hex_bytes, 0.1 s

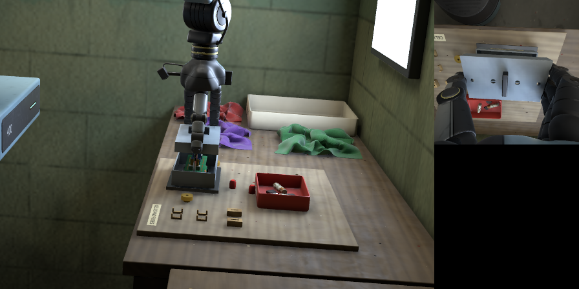R -11 405 1606, 0 100 -1, 3 1 100, 152, tips 0 -95 175, 30 86 178, 0 86 178, -30 86 178. Camera 1326, 2 26 97, 100 -7 0

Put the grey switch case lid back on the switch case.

80B7FD81680E7FA80F104800800800800800800800800800800800800
